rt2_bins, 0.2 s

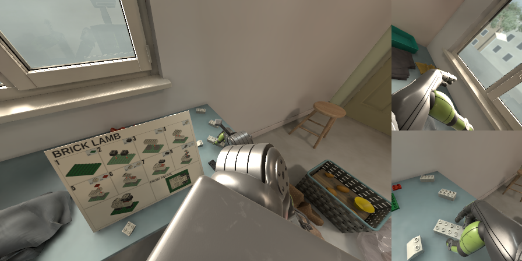R 205 -525 770, 54 1 -84, 0 -100 -1, 25, tips 15 19 124, 15 74 125, 6 43 74, -10 40 66, -21 39 59. L 509 204 1088, 62 -77 -12, -78 -63 -2, 96, tips 15 12 123, 21 -106 124, 4 -106 125, -13 -107 122, -28 -104 102. Head -59 44. Camera 61 -70 1285, 37 -62 -69, -86 -52 0

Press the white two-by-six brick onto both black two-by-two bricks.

0 128 128 120 128 128 128 183 128 128 128 128 128 128 128 128 128 128 128 128 128 128 128 128 128 128 128 128 128 0 128 128 128 128 128 128 128 128 128 128 128 128 128 128 128 128 128
